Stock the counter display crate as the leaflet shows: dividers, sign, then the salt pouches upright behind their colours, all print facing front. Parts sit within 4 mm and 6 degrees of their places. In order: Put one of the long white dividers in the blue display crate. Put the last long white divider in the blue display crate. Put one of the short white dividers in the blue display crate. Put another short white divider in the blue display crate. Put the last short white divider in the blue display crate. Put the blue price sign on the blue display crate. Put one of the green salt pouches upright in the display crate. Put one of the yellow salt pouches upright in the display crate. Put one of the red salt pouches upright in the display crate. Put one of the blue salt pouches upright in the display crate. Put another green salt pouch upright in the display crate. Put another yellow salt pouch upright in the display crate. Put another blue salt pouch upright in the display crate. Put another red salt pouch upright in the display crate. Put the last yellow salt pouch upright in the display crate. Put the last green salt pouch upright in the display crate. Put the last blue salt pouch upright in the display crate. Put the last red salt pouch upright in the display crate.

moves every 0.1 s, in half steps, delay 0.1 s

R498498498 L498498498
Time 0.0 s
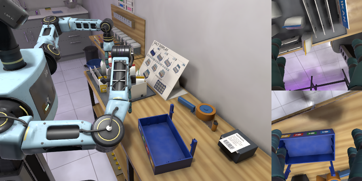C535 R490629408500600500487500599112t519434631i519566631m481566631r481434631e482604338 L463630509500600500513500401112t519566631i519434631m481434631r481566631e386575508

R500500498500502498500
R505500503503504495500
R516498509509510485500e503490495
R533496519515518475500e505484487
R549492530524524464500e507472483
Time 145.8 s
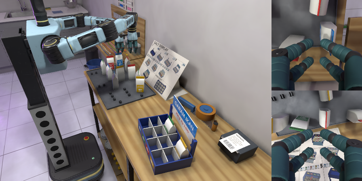C535 R496631556500600500476500597011t518486631i519513631m481513631r481487631e466576484 L468654610500600500462500592010t519513631i519487631m481487631r481513631e392595618

B500517500
L499496494500500500500 B500511499
hold
hold
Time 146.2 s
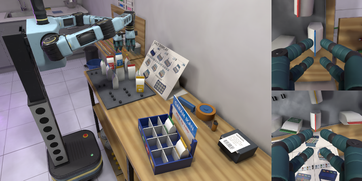C535 R492631563500600500476500597011t518486631i519513631m481513631r481487631e463576491 L464654617500600500462500592010t519513631i519487631m481487631r481513631e388595624

L499498496
hold
hold
hold
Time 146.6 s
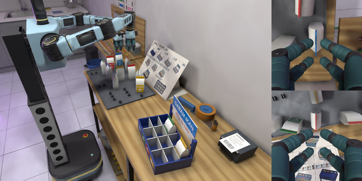C535 R493631562500600500476500597011t518486631i519513631m481513631r481487631e462576491 L465653616500600500462500592010t519513631i519487631m481487631r481513631e388595625

hold
hold
hold
R499512496t500497500i500504501m500504501r500496500 L499508494t500504500i500496500m500496500r500504500
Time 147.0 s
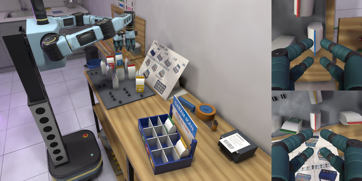C535 R493631563500600500476500597011t518486631i519513631m481513631r481487631e462576491 L465653617500600500462500592010t519513631i519487631m481487631r481513631e388595625

R499530496 L499518494
R499564494t500497500 L500526492
R500590492m500502500 L500526492
R502608492 L499518494
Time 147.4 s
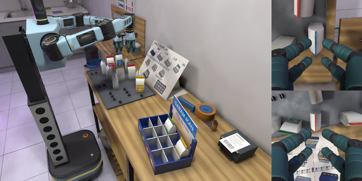C535 R493636562500600500476500597017t518484631i519516631m481516631r481483632e463578491 L465656616500600500462500592017t519517631i519484631m481484631r481516631e388596624

R502610490
R502590492
R499560494
R499530496
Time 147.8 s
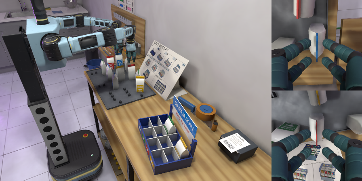C535 R493654561500600499476500597018t518483631i519517631m481517631r481483632e464587491 L465658616500600500462500592018t519517631i519483631m481483631r481517631e389597624

hold
R496502497
hold
hold
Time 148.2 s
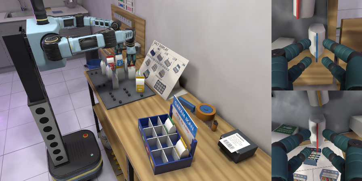C535 R493658561500600500476500597018t518483631i519517631m481517631r481483632e464589491 L465658616500600500462500592018t519517631i519483631m481483631r481517631e389597624

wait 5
R498508498500502500500 L499510496
R498520500 L499520496
R498528500 L498528498
R498528498 L498528500
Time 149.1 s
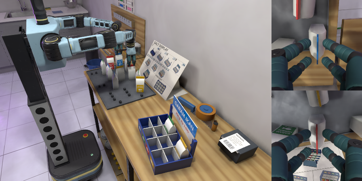C535 R493661562500600500476500597018t518483631i519517631m481517631r481483632e464590492 L465661615500600500462500592018t519517631i519483631m481483631r481517631e389598624

R499520496502500500500 L496518499
L496508497
hold
hold
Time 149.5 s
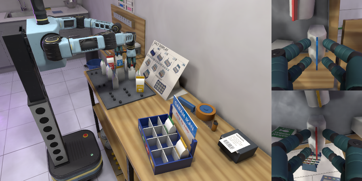C535 R493664562500600500476500597018t518483631i519517631m481517631r481483632e464592492 L465664616500600500462500592018t519517631i519483631m481483631r481517631e389599624

hold
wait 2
Rt500505500i500494500m500495500r500506500 Lt500495500i500505500m500505500r500495500
hold
Rt500505500i500494500m500495500r500506500 Li500505500m500505500r500495500
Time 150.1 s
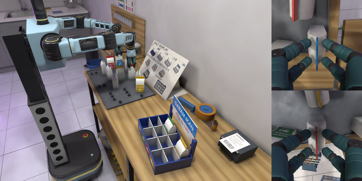C535 R493664562500600500476500597011t518486631i519514632m481515631r481486632e464592492 L465664616500600500462500592012t519514631i519486631m481486631r481514631e389599624

Rt500505500i500494500m500494500r500506500 L498498498t500495500i500505500m500505500r500495500
Rt500505500i500494500m500495500r500506500 Lt500495500i500505500m500505500r500495500
Rt500505500i500494500m500495500r500506500 Lt500495500i500505500m500505500r500495500
Rt500505500i500495500m500494500r500505500 Lt500495500i500505500m500505500r500495500
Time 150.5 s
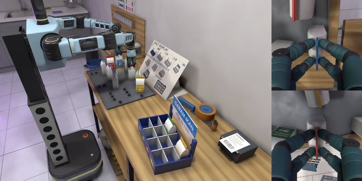C535 R493664562500600500477500597001t518491631i519508632m481509631r481492632e464592492 L465664616500600500462500592002t519509631i519491631m481491631r481509631e389599624

Rt500505498i500492496m500493497r500508496 Lt500499499i500502499m500502499r500498499
Rt500514492i500477487m500479488r500522487 Lt500490495i500515492m500515492r500485492
Rt500522486i500466475m500468477r500533476 Lt500482489i500528482m500528482r500472482
Rt500524484i500464472m500465474r500536472 Lt500476485i500535474m500535474r500465474
Rr500535473
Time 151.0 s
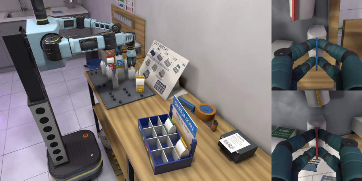C535 R494664562500600500476500597000t518494630i519506631m481507631r481494631e464592492 L465664616500600500462500592000t519506630i519493630m481494630r481506630e389599624

R496496497m500466475 L498496498t500478486
R498496500498500500500t500522486 L498496500
R498492502 L500492500
R498486500 L498484500
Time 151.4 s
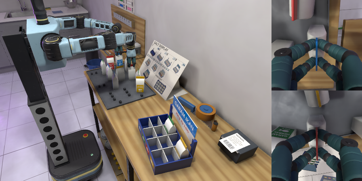C535 R494664562500600500476500597000t518494630i519506631m481507631r481494631e464592492 L465664616500600500462500592000t519506630i519494630m481494630r481506630e389599624

R496466497 L498462498
R497438495 L498432498
R495414493500498500500 L500408492502504498500
R494404489500492500500 L499402484502510500500
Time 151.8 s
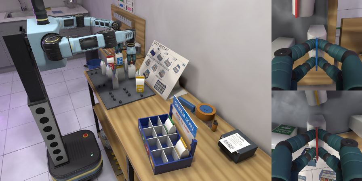C535 R494657562500600499476501597000t518494630i519506631m481507631r481494631e464589492 L465657616500600500462500592000t519506630i519494630m481494630r481506630e389597624

R492416480500484500500 L500416469502520500500
R492438470498472500500 L503438456502530500500
R489458461498464500500 L507456444502540500500
R489470455498458500500 L506468440502544500500
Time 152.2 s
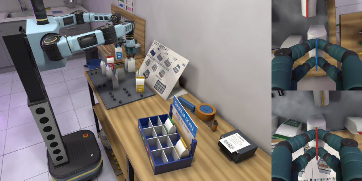C535 R492643558501600499463501593000t518494630i519506631m481507631r481494631e466581486 L466643610500600501477499597000t519506630i519494630m481494630r481506630e390591623

R489474453498456500500 L506472438502546500500
R487476453498456500500 L505474436502546500500
R487476454496456499500 L504474438502546500500
R487476454496456499500 L506474438502546500500
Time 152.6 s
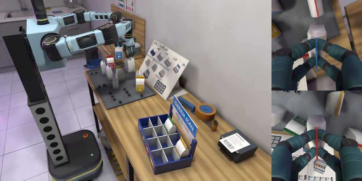C535 R491640551502600499442502582000t518494630i519506631m481507631r481494631e467578480 L467639601500600502502498600000t519506630i519494630m481494630r481506630e393589621

R487476454498454500500 L506472438502546500500
R487478454498454500500 L506472438502546500500
R487478454498454500500 L506472438500546500500
R489476455498456500500 L506474438500546498500
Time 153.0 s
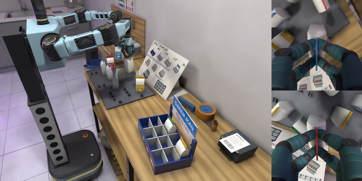C535 R489636543503600498420504560000t518494630i519506631m481507631r481494631e469576469 L469634589501600503533497594000t519506630i519494630m481494630r481506630e398587617

R487476454498456500500 L506474440500546498500
R486476456498456498500 L504474440502546498500
R486476456498456498500 L504474440502548498500
R486476456498456498500 L504474440502546498500
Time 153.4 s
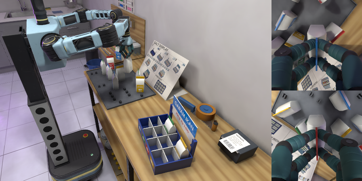C535 R488632536505600499408505539000t518494630i519506631m481507631r481494631e469574463 L471630580502600504555496583000t519506630i519494630m481494630r481506630e401585613

R486478456498456500500 L506474440500546498500t500479487
R486478456498456500500e494490460 L506472440500546498500
R486476456498456498500 L506472440500546498500
R486476456498456498500 L504472440500546498500
